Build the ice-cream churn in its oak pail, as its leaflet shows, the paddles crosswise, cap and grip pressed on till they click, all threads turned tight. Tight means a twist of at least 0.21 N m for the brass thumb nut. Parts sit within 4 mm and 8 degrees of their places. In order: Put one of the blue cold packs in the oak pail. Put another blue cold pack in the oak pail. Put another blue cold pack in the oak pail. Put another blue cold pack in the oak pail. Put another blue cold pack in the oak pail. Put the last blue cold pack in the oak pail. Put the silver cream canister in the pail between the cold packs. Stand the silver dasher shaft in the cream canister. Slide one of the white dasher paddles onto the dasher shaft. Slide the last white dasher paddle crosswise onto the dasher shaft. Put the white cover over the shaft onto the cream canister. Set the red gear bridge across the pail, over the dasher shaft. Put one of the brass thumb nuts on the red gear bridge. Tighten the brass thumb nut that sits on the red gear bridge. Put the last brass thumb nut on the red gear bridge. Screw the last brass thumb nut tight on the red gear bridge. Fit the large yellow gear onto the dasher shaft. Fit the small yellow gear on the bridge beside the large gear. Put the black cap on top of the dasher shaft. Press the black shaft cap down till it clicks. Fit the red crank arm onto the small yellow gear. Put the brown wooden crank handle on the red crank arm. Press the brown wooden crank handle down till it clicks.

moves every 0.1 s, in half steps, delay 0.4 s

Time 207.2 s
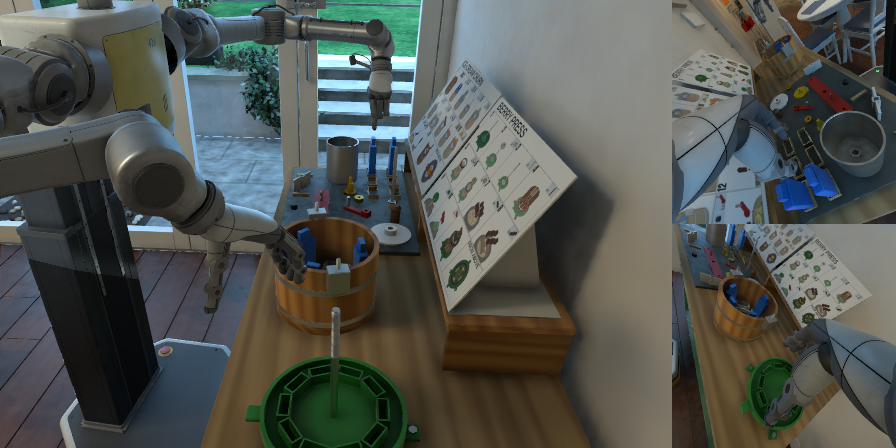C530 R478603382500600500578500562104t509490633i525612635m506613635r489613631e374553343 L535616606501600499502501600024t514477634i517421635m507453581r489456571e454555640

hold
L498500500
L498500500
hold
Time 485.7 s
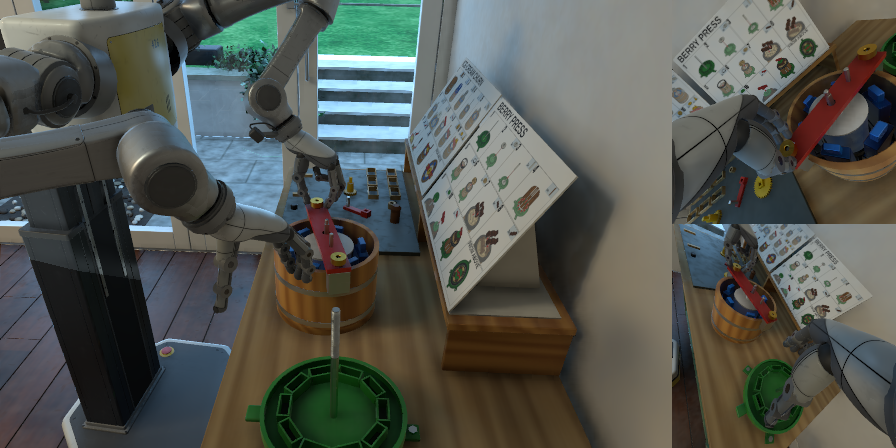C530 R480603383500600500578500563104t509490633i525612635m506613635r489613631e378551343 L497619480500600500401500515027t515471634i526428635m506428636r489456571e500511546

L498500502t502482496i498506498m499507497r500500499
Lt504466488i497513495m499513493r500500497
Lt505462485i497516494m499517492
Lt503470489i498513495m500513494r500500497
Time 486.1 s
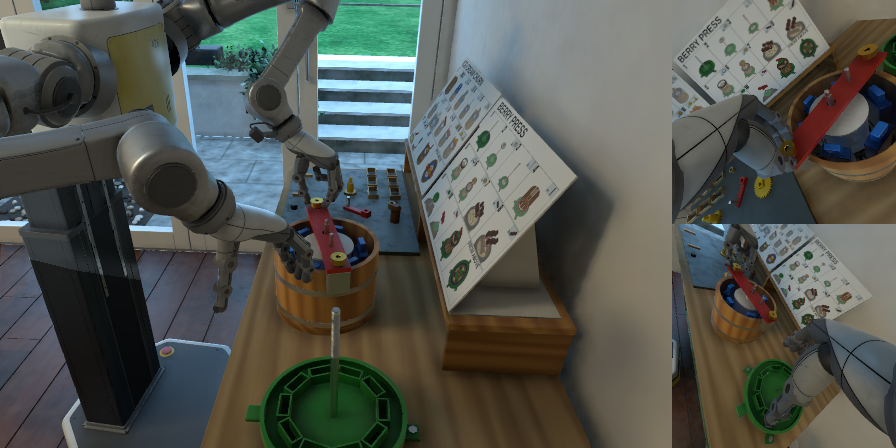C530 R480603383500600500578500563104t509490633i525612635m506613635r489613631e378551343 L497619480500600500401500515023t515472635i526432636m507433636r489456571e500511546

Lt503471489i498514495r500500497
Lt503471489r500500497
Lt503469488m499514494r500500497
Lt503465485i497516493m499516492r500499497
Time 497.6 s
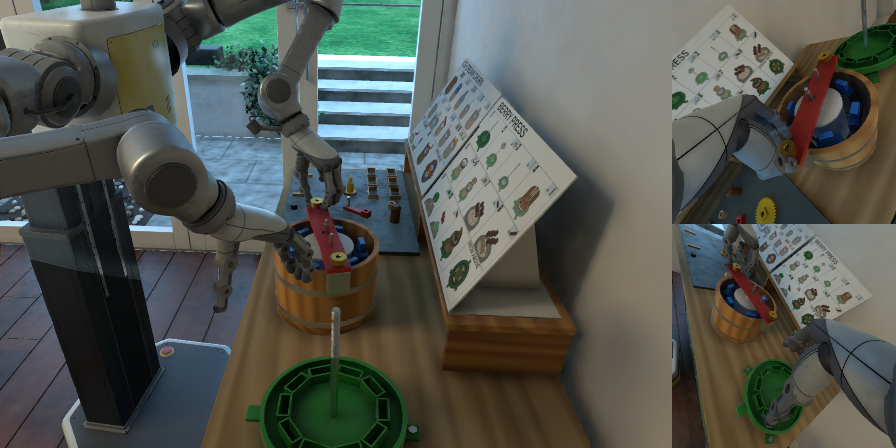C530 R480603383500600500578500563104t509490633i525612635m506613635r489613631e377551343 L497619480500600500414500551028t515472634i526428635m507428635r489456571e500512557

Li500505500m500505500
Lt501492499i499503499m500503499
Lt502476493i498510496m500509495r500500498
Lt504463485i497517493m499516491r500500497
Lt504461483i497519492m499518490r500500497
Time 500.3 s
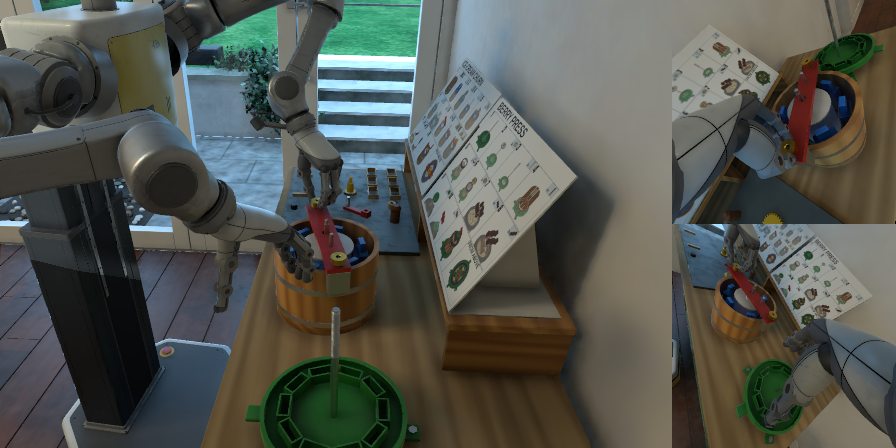C530 R481603383500600500578500563104t509490633i525612635m506613635r489613631e377552343 L497619480500600500427501568017t516468633i525434635m507437634r489454560e500512562

L494498500500502500500t503462483
Lt503462483
L494498500500510500500t503462483m499515493
L494498500500518500500t503462483
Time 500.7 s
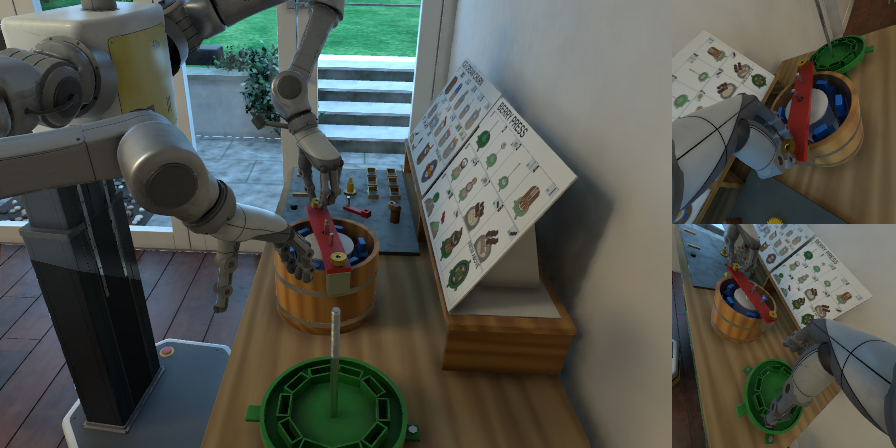C530 R480603383500600500578500563104t509490633i525612635m506613635r489613631e377552343 L497619480500600500430500572016t516468633i525433635m507437634r489454560e500512563

L494498502500520500500t502462483
L494498502500520500500t502462483m499514493
Lt502462483
Lt502462483m499513493
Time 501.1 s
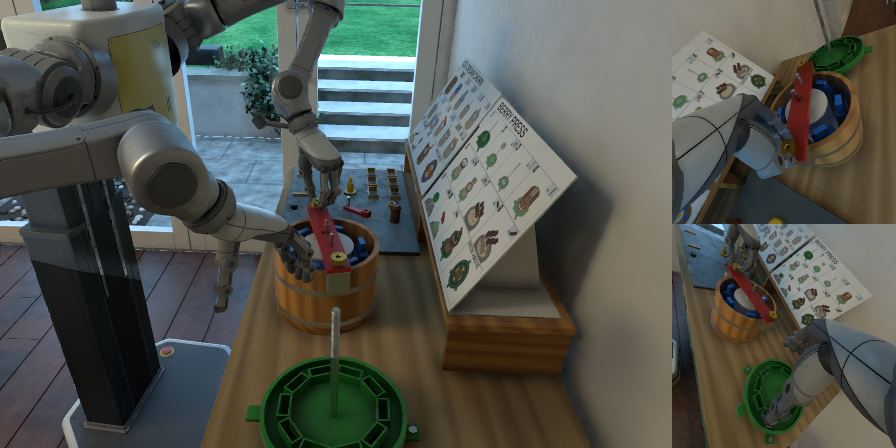C530 R480603383500600500578500563104t509490633i525612635m506613635r489613631e377552343 L498619480500600500432500573016t516468633i525434635m507438634r489454560e500512564

Lt502462483
Lt502462483
L492498500500504502500t502462483
L492498500500512502500t502462483
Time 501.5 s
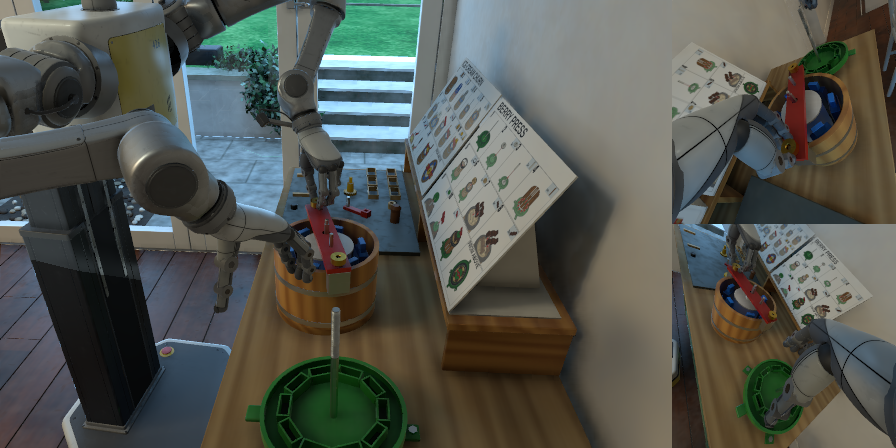C530 R481603383500600500578500563104t509490633i525612635m506613635r489613631e377552343 L498619480501600500440500580016t516468633i525433635m507439634r489454560e499512566

L492498500500518500500t502462483
L492498500500522500500t502462483
L492498500500520500500t501462483m499512494
L492498500500514500500t501462483i497524490
Lt501462483
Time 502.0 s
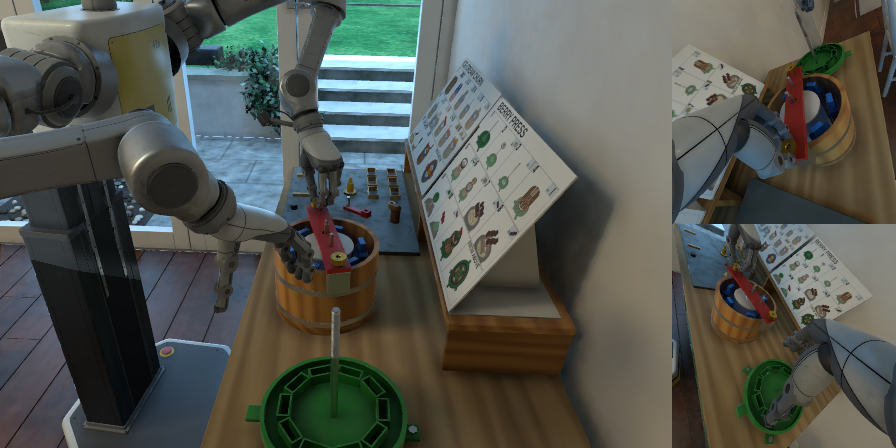C530 R481603383500600500578500563104t509490633i525612635m506613635r489613631e377552343 L498619480500600500444500583016t516468633i525433636m507439634r489454560e499512567

Lt501462483m500511494
L492498500500504502500t501462483
Lt501462483m500510495
Lt501462483
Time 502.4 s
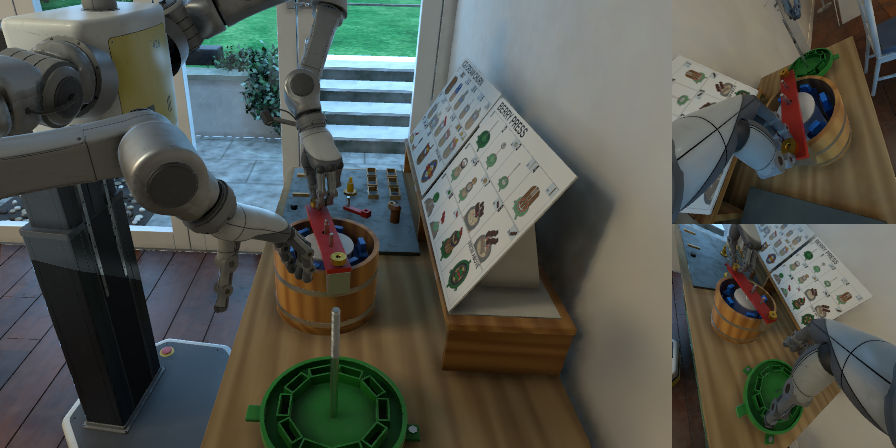C530 R481603383500600500578500563104t509490633i525612635m506613635r489613631e377552343 L498619480501600500452500588016t516468633i525432636m506440634r489454560e499512569

L492498500500506500500t500462483
L492498500500512500500t500462483
L492498500500518500500t500462483
L492498500500522502500t500462483
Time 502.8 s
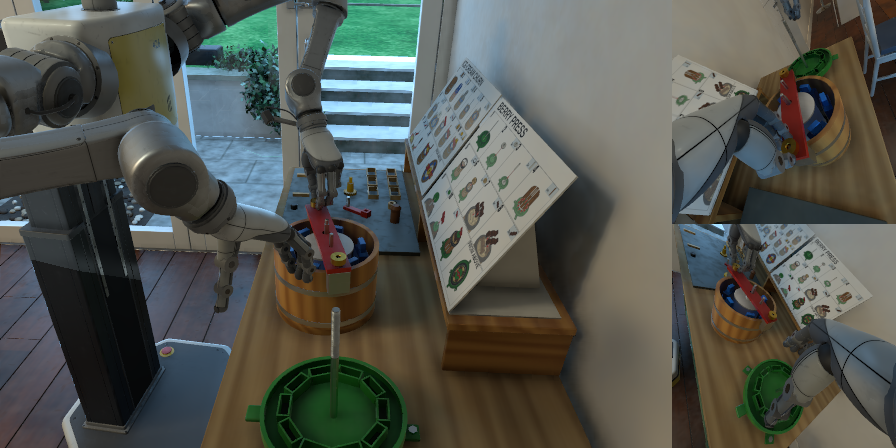C530 R481603383500600500578500563104t509490633i525612635m506613635r489613631e377552343 L498619480500600500452500588016t516468633i525432636m506439634r489454560e499512569

L490498500500522502500t500463483m500506497
Lt500464483m500504498
Lt499464483i496525489m500502499
Lt499464483
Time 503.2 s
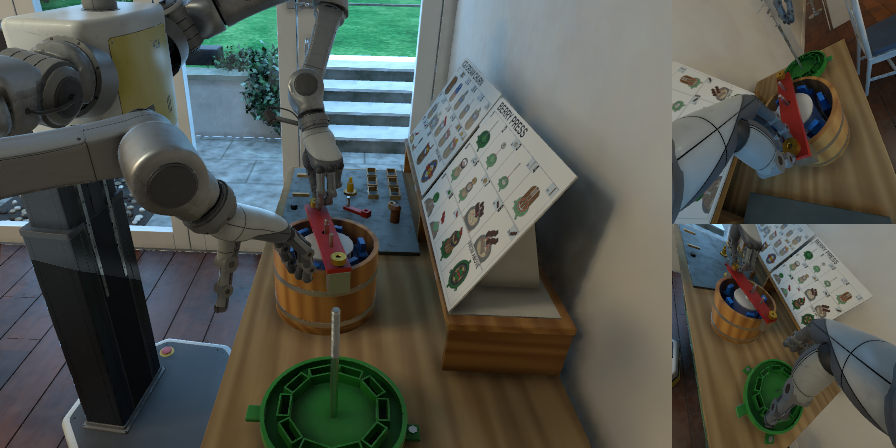C530 R481603383500600500578500563104t509490633i525612635m506613635r489613631e377552343 L498619480501600500459500591013t516467633i525432636m506443633r489454560e499512570

Lt499464483
L498498502500500500500t499465484i499526489
Lt498465483i499527488
Lt499462482i497528488m500505498
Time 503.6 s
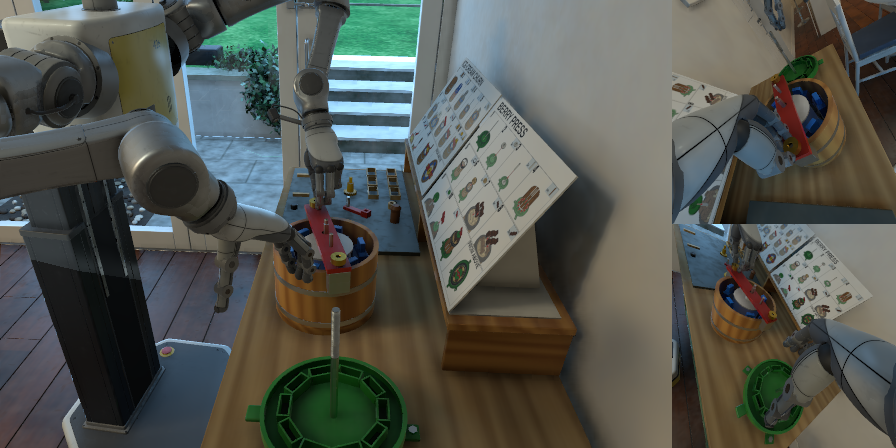C530 R481603383500600500578500563104t509490633i525612635m506613635r489613631e377552343 L498619480500600500465500594012t516466633i524432636m506444632r489454560e499512571

Lt498464483i493525490m499511494
Lt498464484i492524491
Lt498464484i493525490m499506496
Lt498465484i497528489m500501500
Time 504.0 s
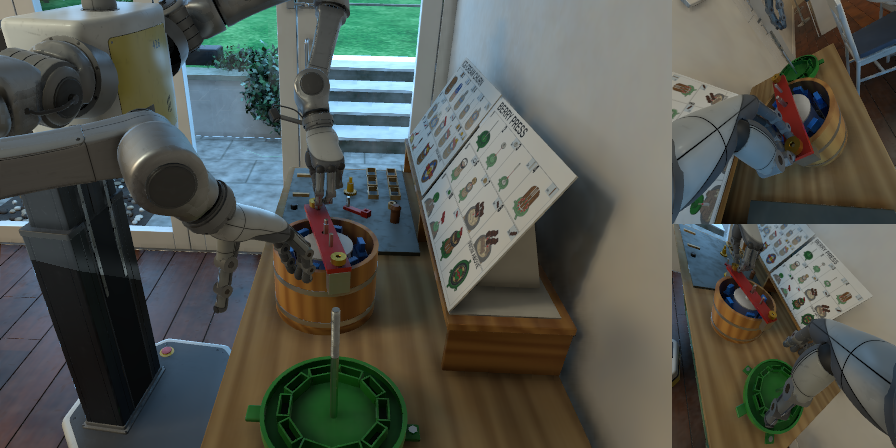C530 R480603383500600500578500563104t509490633i525612635m506613635r489613631e377552343 L499619480501600500465500594009t516465633i529433635m506446631r489454560e499512571

Lt498466484
L490498498t498477491i498519494
L486498497t499494499i499504499
L484498495500502502500t500500499i499499500m500500499
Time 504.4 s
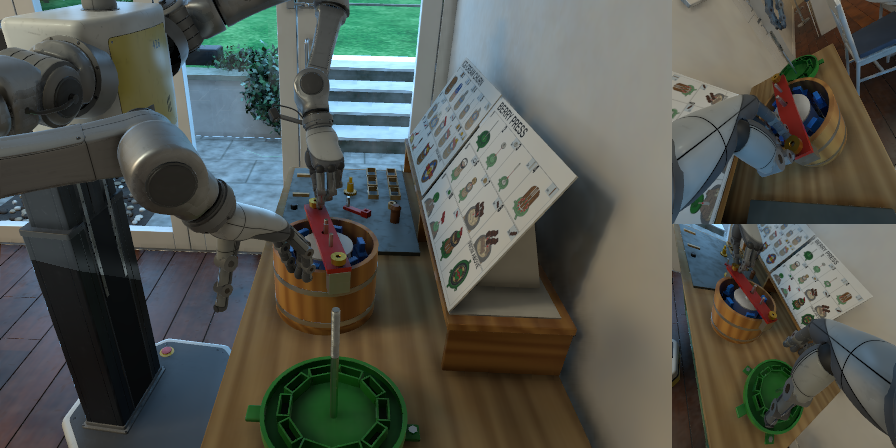C530 R480603383500600500578500563104t509490633i525612635m506613635r489613631e377552343 L499619481501600500465500594004t516463633i525432636m505454627r489454560e499512571

Lt500500499m500499499
Li500499500m500498500
Lt500497499i500499499m499498500
Lt500499499i500496499m499495501
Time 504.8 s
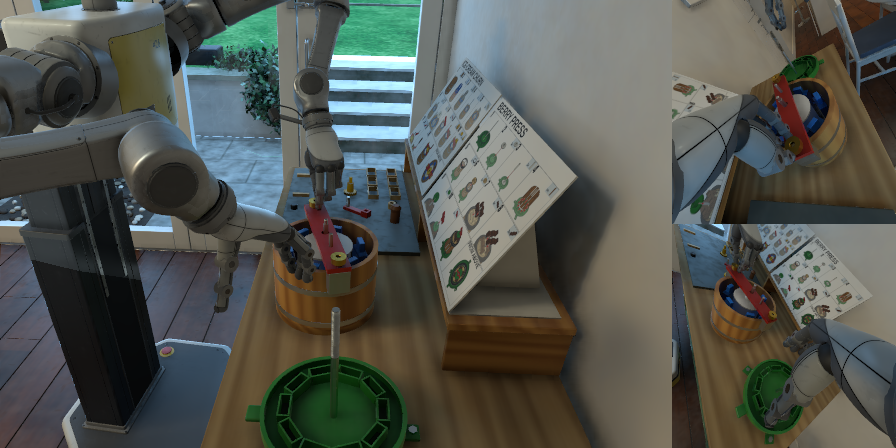C530 R481603383500600500578500563104t509490633i525612635m506613635r489613631e377552343 L498619481501600500465500594006t516465634i526432637m505454627r489454560e499512571

Lt500503500i500493499m498481506r500502504
Lt499507500i500491499m498471508r500501506
Lt498511501i500493500m499466509r500501506
Lt499507501i500497500m502467507r500501506
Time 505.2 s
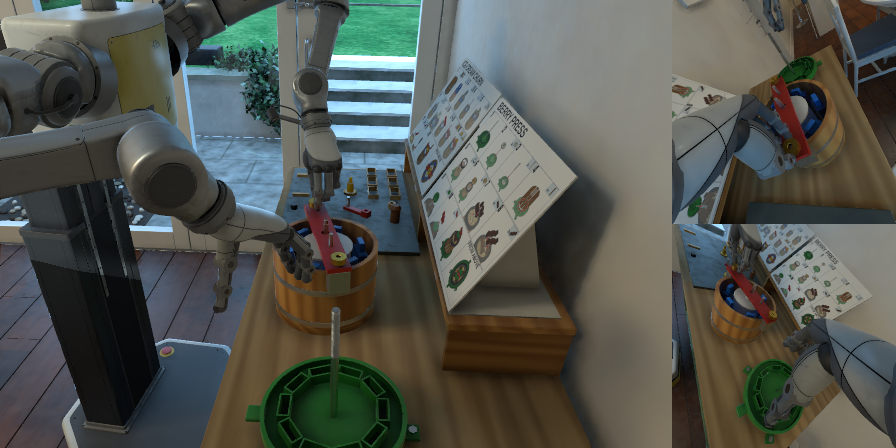C530 R480603383500600500578500563104t509490633i525612635m506613635r489613631e377552343 L497619480500600500466500594011t515469633i525429636m505454626r489454560e499512571

Lt499503501i500501500m503491502r500501505
Lt500499500m503502501r500501504
Lm501508500
hold
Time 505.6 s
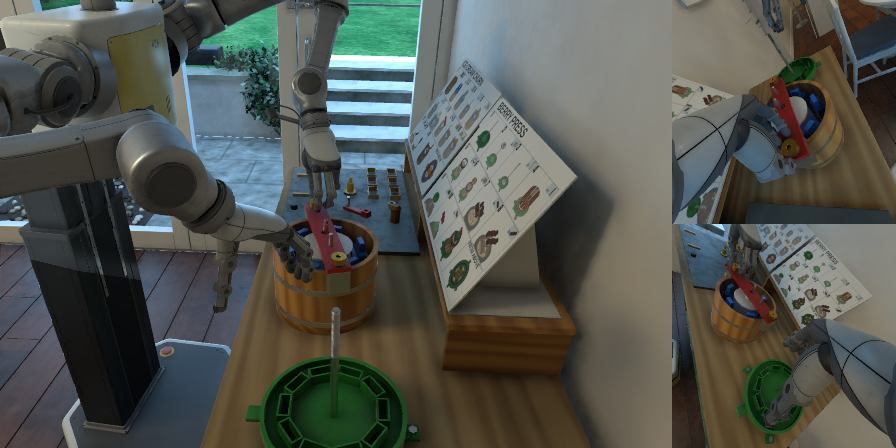C530 R480603383500600500578500563104t509490633i525612635m506613635r489613631e377552343 L497619480500600500466500594035t514475633i525421635m503427633r489455565e499512570

Lm500502500r500500501
hold
hold
L498496502
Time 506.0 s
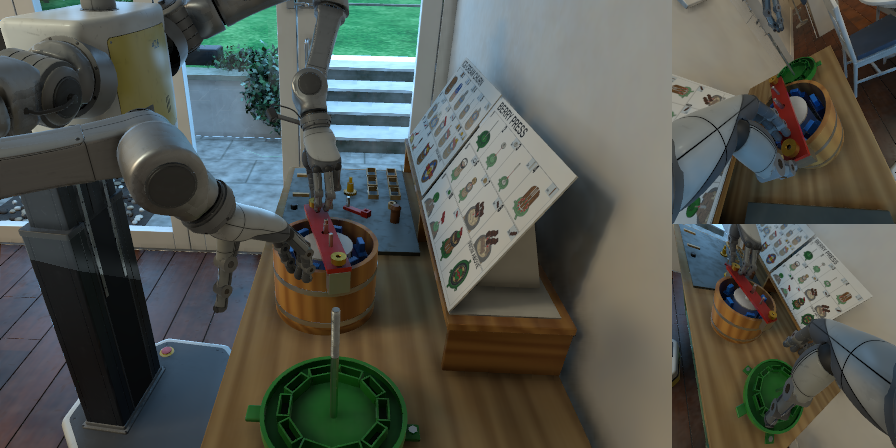C530 R480603383500600500578500563104t509490633i525612635m506613635r489613631e377551343 L497619480500600500466500594040t514477634i525422635m506420636r489456571e499512571

L498490502
L498480504
L498466504
L498458502
L498460502
L498470502
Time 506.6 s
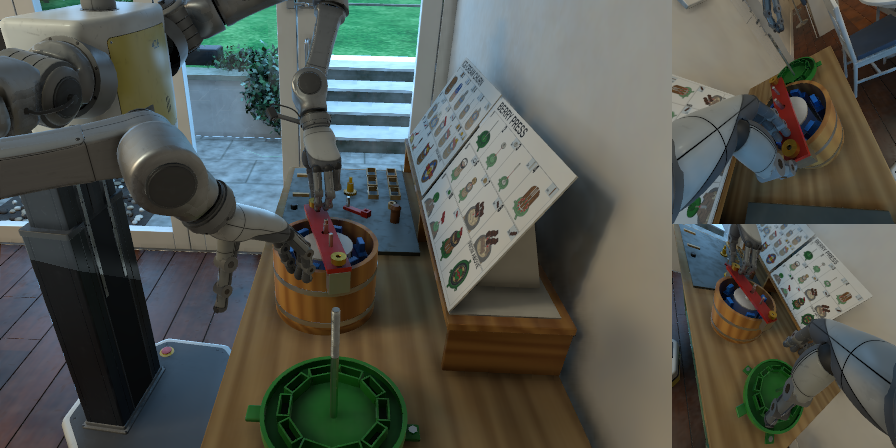C530 R480603383500600500578500563104t509490633i525612635m506613635r489613631e377551343 L497618480500600500466500594040t514477634i525422635m506421636r489456571e499511571

L498482502
hold
hold
hold
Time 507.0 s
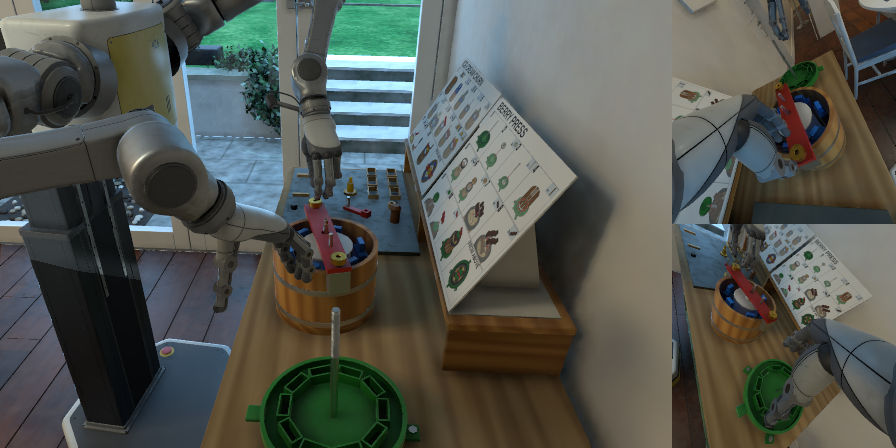C530 R480603383500600500578500563104t509490633i525612635m506613635r489613631e377551343 L497611480500600500466500594040t514477634i525422635m506421636r489456572e495504571

Lt500502501i500497501m500502499
Lt498510502i498487502m499515490
Lt496521501i495476501m499527473
Lt496528499i493475499m500526458
Lt497523497i494479497m501516457
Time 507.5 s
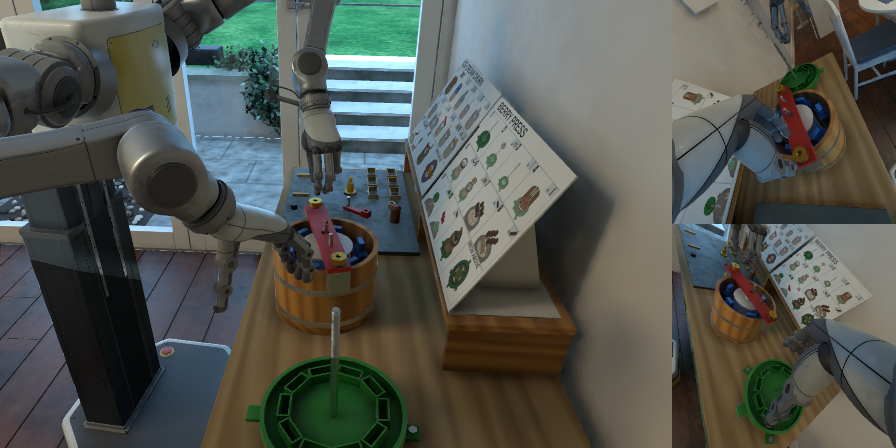C530 R480603383500600500578500563104t509490633i525612635m506613635r489613631e377551343 L497609480500600500466500594040t514477634i525422635m506421636r489456572e494502571

Li496489497m501505473
hold
Lm500500496
hold
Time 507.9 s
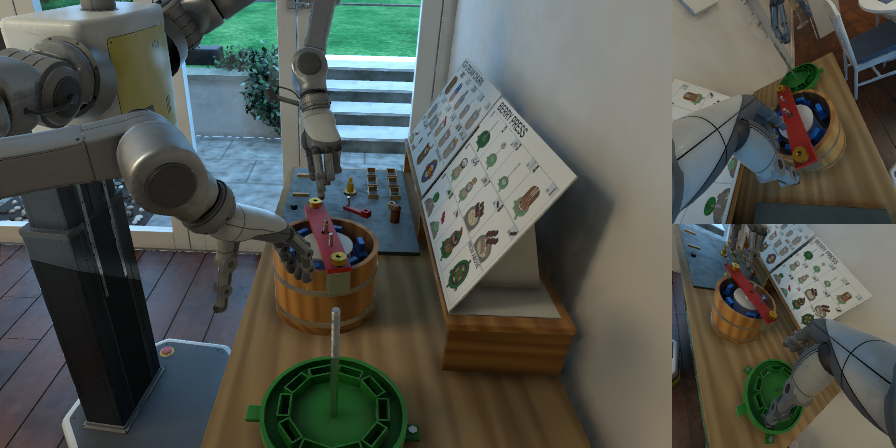C530 R480603383500600500578500563104t509490633i525612635m506613635r489613631e377551343 L497609480500600500466500594057t511497636i521399637m505448609r489456572e494502571

Lt500501500
hold
hold
hold
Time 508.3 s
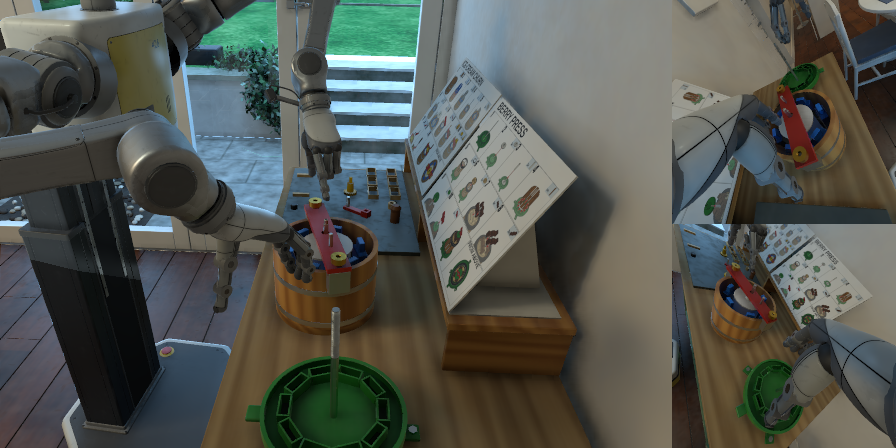C530 R480603383500600500578500563104t509490633i525612635m506613635r489613631e377551343 L497609480500600500466500594073t509509633i517388634m506453582r489456572e494502571

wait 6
Le509528520
Le514552539
Le516566547
Le514570545
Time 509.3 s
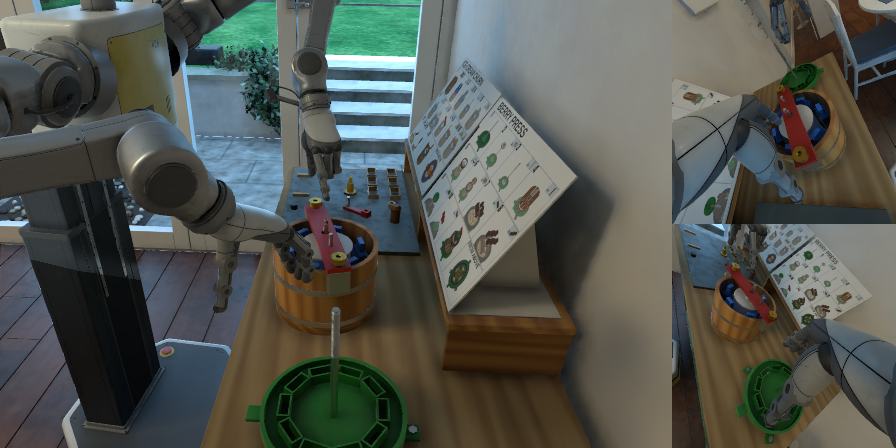C530 R480603383500600500578500563104t509490633i525612635m506613635r489613631e377551343 L497609480500600500466500594074t509510633i517388634m506453580r489456572e494502571

Le514580545
Le512590543
Le510598542
L498500502e507606536
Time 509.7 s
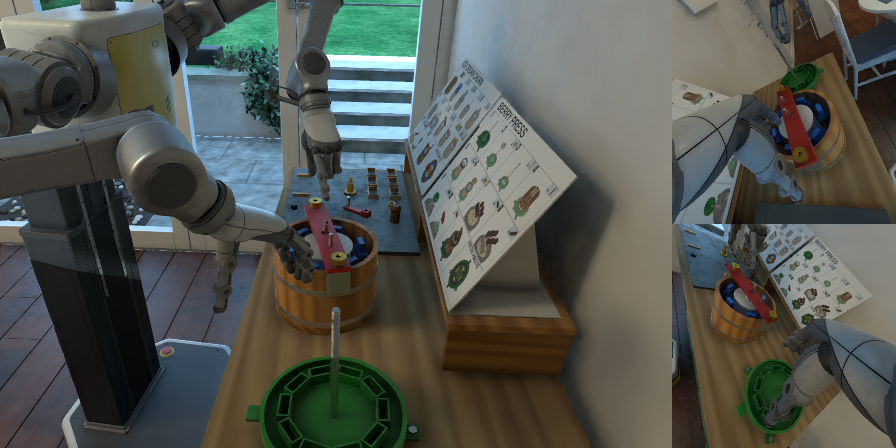C530 R480603383500600500578500563104t509490633i525612635m506613635r489613631e377552343 L497609480500600500466500594074t509510633i517388634m506453580r489456572e496510578

Le503616530
Le499622522
Le493626518
Le488630508
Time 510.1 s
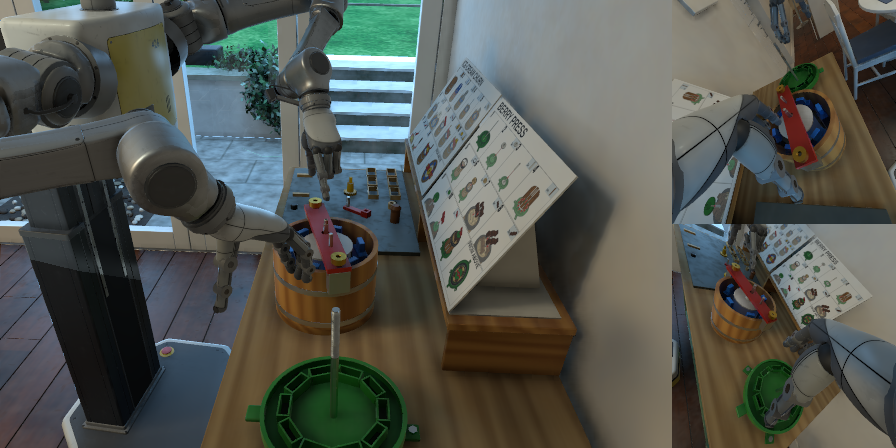C530 R480603383500600500578500563104t509490633i525612635m506613635r489613631e377552343 L497609480499600500466500594074t509510633i517388634m506453580r489456572e499528587

Le482636495
Le477636483
Le469640471
Le465628463
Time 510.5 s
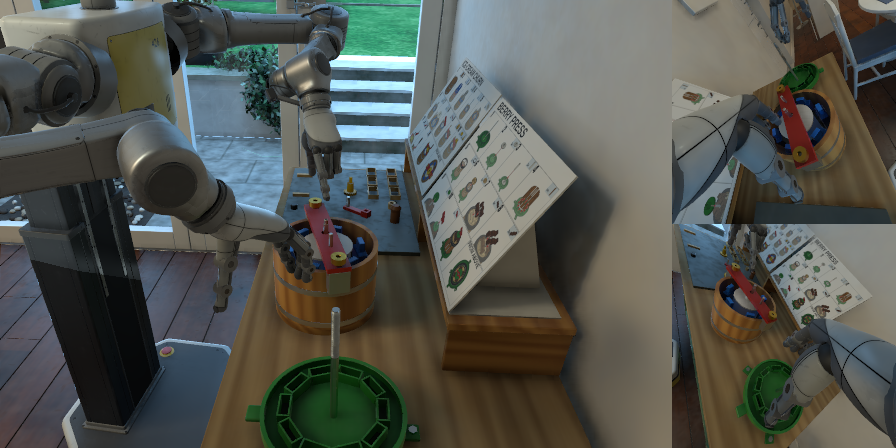C530 R480603383500600500578500563104t509490633i525612635m506613635r489613631e377551343 L497609480499600500466500594074t509510633i517388634m506453580r489456572e499552592

Le477578471
hold
hold
hold
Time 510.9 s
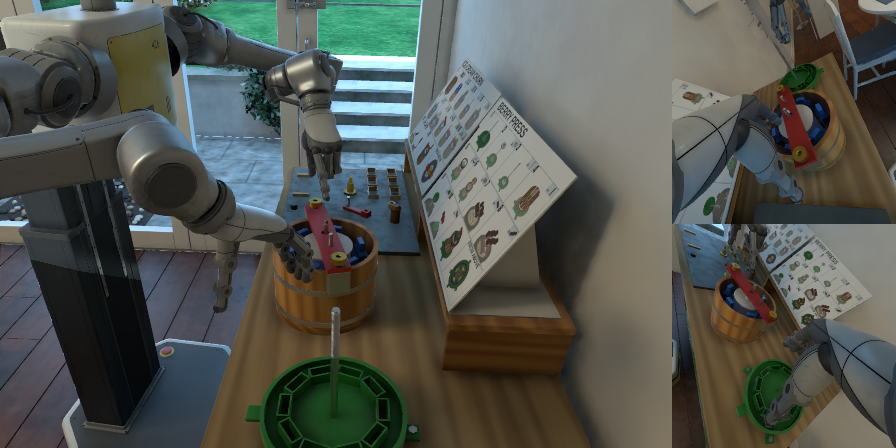C530 R480603383500600500578500563104t509490633i525612635m506613635r489613631e377552343 L497609480499600500466500594074t509510633i517388634m506453580r489456572e494581590

hold
hold
hold
hold
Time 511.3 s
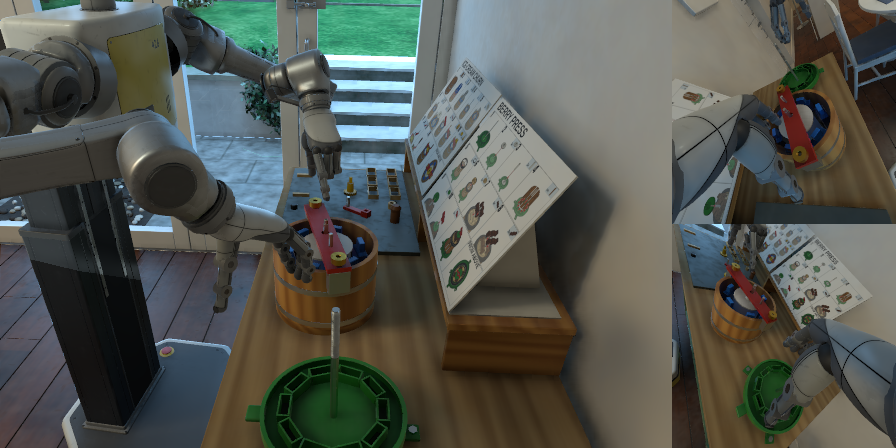C530 R480603383500600500578500563104t509490633i525612635m506613635r489613631e377551343 L497609480500600500466500594074t509510633i517388634m506453580r489456572e490591586

L498474504t500496501i499507502
L500454506500502500500t501493501i499510502
L502458512500504500500t502490501i500512501
L505480522500508500500t501490500i500511500
L512512541498512500500t501490500i500510500
L520542557498516500500t502491500i500510500
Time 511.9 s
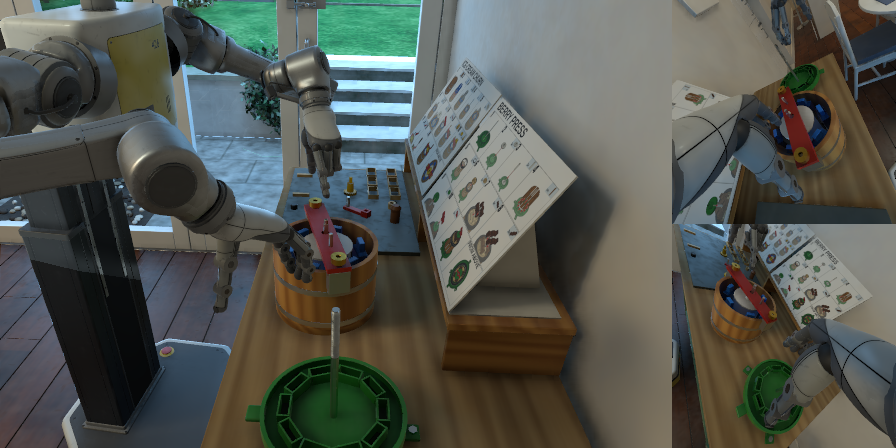C530 R480603383500600500578500563104t509490633i525612635m506613635r489613631e377551343 L497606480500600500466500594070t509508633i516391635m506453580r489456572e491589586

L527570575500522500500t502490500i500510500
L533584587500528500500t502490500i500510500
L534590593500530500500t502490500i500510500
L534590595500530500500t501491500i500511500e445504568
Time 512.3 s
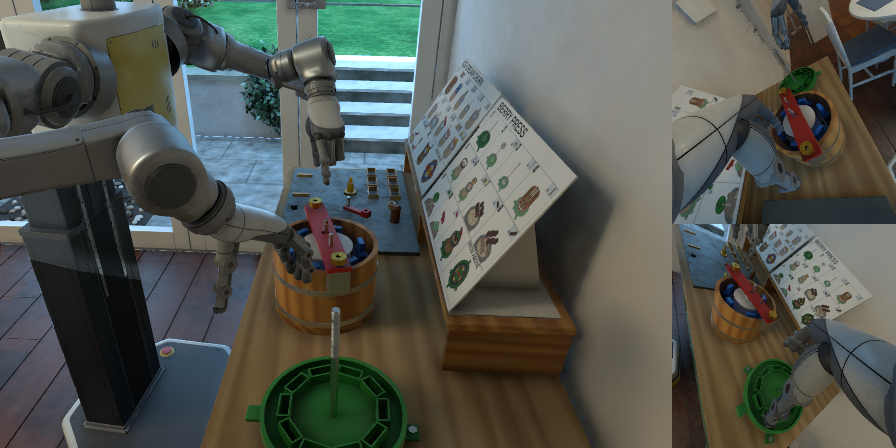C530 R480603382500600500578500563104t509490633i525612635m506613635r489613631e377551343 L499605486500600500473500596050t511496634i516406636m506453580r489456572e491585591

L534590595500530500500t501492500i500506500
L534590591500530500500t501493500i500505500
L531584583500526498500t500501500
L525572569500522498500t500493498i501513497m500500499r500500499
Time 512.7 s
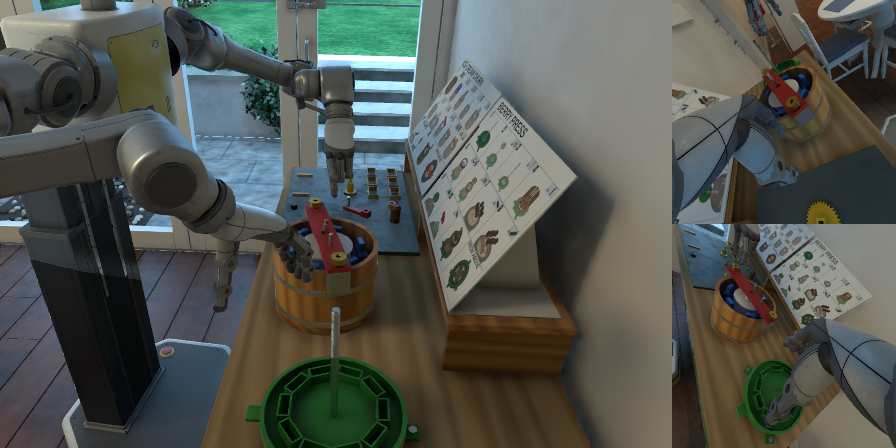C530 R480603383500600500578500563104t509490633i525612635m506613635r489613631e377552343 L506623503500600500492500600032t513484634i516418636m506453580r489456572e480587609

L514560545502514498500t500499500i500502500m501500500r500501500
L505548520502508500500t501496500r500501500
L500526506t500496500i500502500r500500499
L500508502t500498500i499498500m499500501r500499500
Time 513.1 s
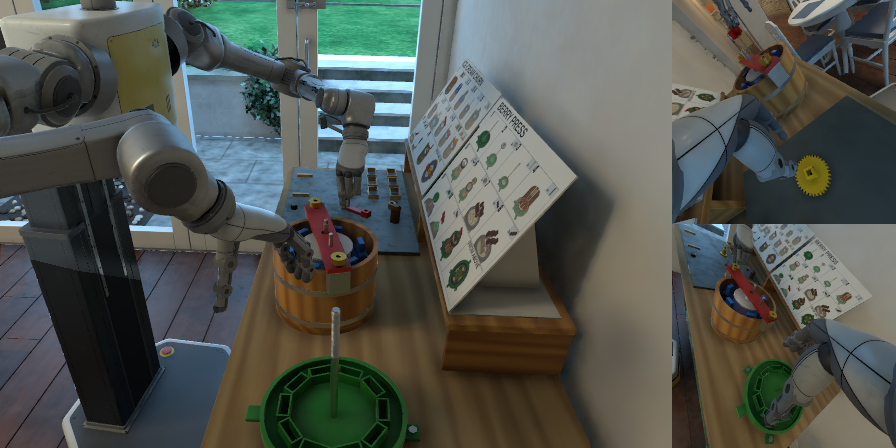C530 R480603383500600500578500563104t509490633i525612635m506613635r489613631e377551343 L513641521500600499512501599024t514478634i517424636m506453580r489456572e471588618

hold
Lr500500501
Li500498500
hold
